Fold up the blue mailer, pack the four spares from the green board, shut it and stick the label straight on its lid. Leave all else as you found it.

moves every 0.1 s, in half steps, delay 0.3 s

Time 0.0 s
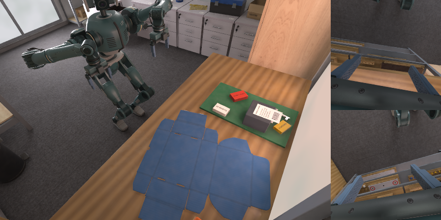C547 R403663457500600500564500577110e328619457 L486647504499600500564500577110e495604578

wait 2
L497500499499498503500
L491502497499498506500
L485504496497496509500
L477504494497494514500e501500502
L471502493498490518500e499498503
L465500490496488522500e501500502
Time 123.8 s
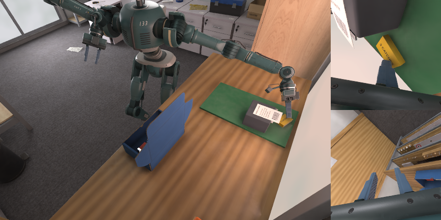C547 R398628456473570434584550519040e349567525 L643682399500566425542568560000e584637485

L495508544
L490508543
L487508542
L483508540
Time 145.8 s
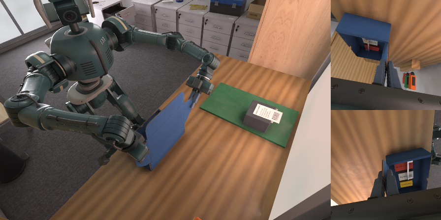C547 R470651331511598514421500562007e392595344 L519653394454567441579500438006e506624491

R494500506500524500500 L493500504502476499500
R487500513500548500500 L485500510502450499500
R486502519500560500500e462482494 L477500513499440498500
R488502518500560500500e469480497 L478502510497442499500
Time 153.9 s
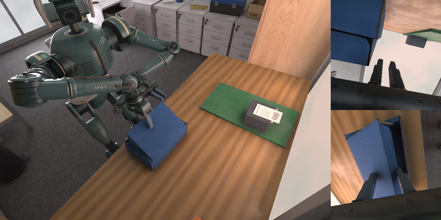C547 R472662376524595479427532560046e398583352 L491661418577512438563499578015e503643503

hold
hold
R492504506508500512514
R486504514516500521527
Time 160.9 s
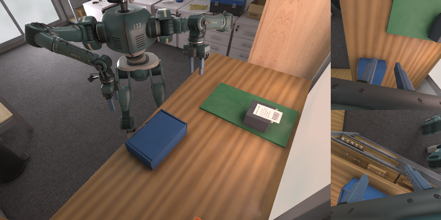C547 R429663413500598482498518598085e361583445 L530634430502597474576482437040e574606499

B493522467
B494519471
B495515476
B496512481
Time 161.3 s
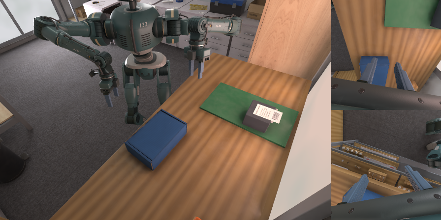C547 R426663419498598482511518598085e363583460 L529634424499597474567482428040e581606487

B497509486
B498506491
hold
hold
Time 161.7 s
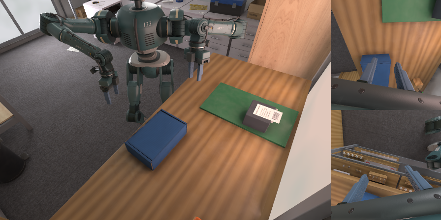C547 R424663423497598483518518597085e365583469 L528634421497597474562482424040e585606479

hold
R500504500 L500504500
R500514500e500514500 L500514500e500514500
R500530500e500530500 L500530500e500530500
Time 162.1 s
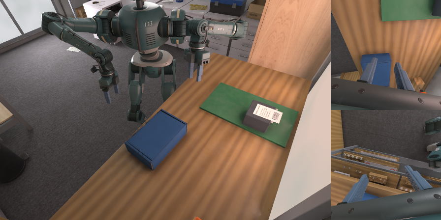C547 R424663424496598483520518596085e365583471 L527634420496597474560482423040e585606477

R500544500e500542500 L500544500e500542500
R500552500e501548497 L500552500e501546502
R500550500e501546497 L500550500e501544502
R500542500e500542500 L500542500e500540500
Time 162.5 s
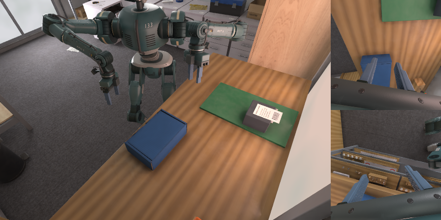C547 R424665425496598483520518596085e365586470 L527636420496597474561482423040e585609478

R500540500e500542500 L500540500e500542500
R500540500e500540500 L500540500e499542498
R500540500e500540500 L500540500e500540500
R500532500e499536503 L500532500e499536498
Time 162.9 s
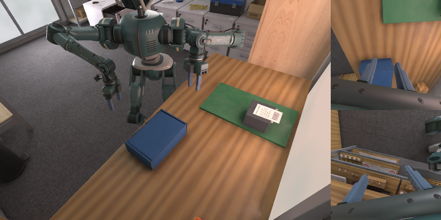C547 R424676424496598483520518596085e365596470 L527647420496597474560482423040e586619478

R500516500e499524506 L500516500e498526497
hold
R500498500
hold
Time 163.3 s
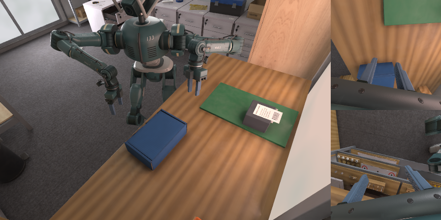C547 R424685424496598483520518596085e365604470 L527656420496597474561482423040e586627478

hold
R500502500 L515494490476516499494
L530484480448530498500
L536478478437536496500
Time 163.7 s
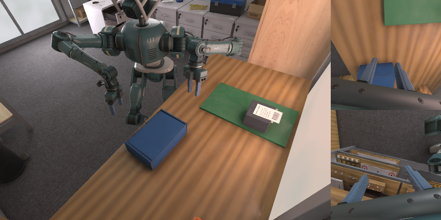C547 R424685424496598483520518596085e365605471 L527657420496597474561482423040e585629477

L533476478437534492500
L534480475437530489500
L537480476435528485496
L539480479438524483500
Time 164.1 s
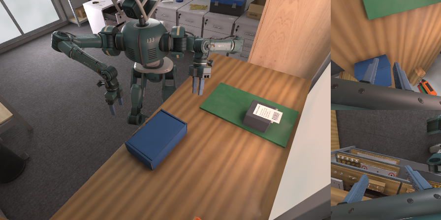C547 R424686425496598483520518596085e365605471 L532654416490585448546457422034e591633491

L542480480440520482500
L547484481443516483500e495520583
L555488485448512484500e492522570
L564490488454508485500
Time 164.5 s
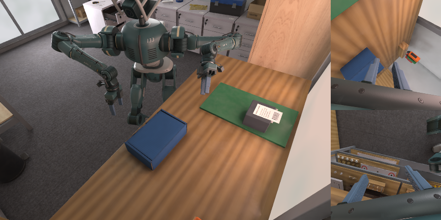C547 R424686424496598483520518596085e365605471 L540650411484554418525422443030e595638513

L573496490460506486500
L586504496469504489500
L597508498478502493500
L609512502487502494500
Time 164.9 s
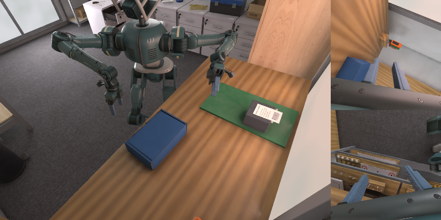C547 R424685424496598483520518596085e365606471 L552647408480522405509403476030e593642529

L615514503491502497500
L621516506
L624518506496500501500
L624518506496500501500
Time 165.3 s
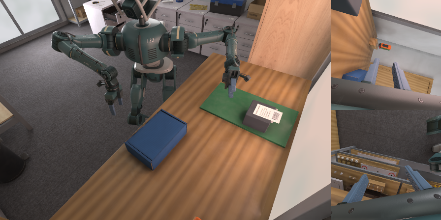C547 R424686424496598483520518596085e365606471 L570649407479507402503400492030e592637535

L624520506497500499500
L627520507496500498500
L626522505
L608530500497498499500
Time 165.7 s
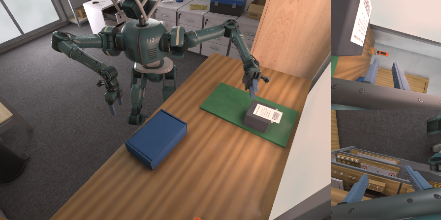C547 R424686424496598483520518596085e365606471 L596652409479503402502400496030e592628532

L585542494497498499500
L548558482
L518568473
L501548480
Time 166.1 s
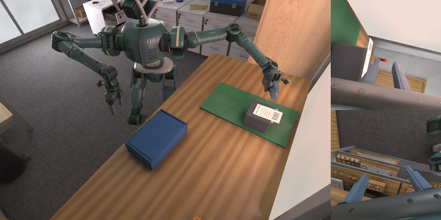C547 R424686424496598483520518596085e365606471 L623657410478501402500400498030e594631520

hold
L500502500
hold
hold
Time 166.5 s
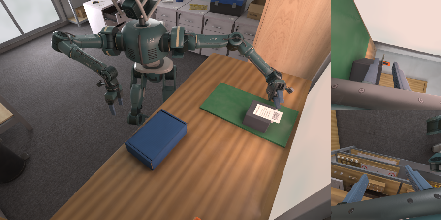C547 R424686424496598483520518596085e365606471 L631670406478500402500400500030e595637507

hold
hold
L500498500
hold
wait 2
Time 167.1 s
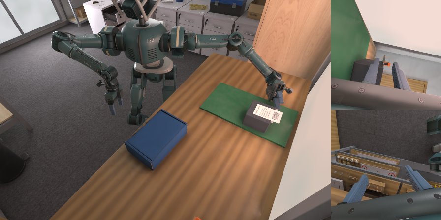C547 R424686424496598483520518596085e365606471 L631670406479500402500400500030e595637507

L497500481500500500496
L493500461500500500490
L490500452
L491500453
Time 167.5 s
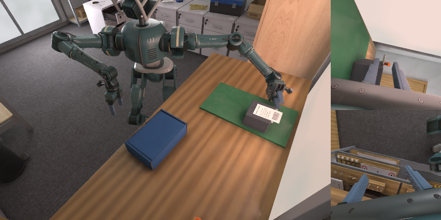C547 R424686424496598483520518596085e365606471 L631670406479500402500400500029e595637507

L492500455
L491500458
L494500473
hold
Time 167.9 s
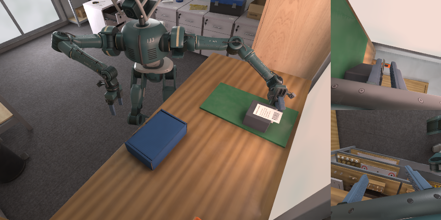C547 R424686424496598483520518596085e365606471 L629670396478500402500400500020e594640501

hold
L501500502500500500480
L500500500
hold
hold
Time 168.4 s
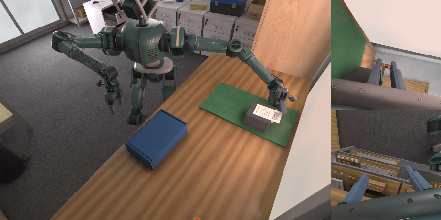C547 R424686424496598483520518596085e365606471 L628670391479500402500400500020e593641496

hold
hold
hold
hold
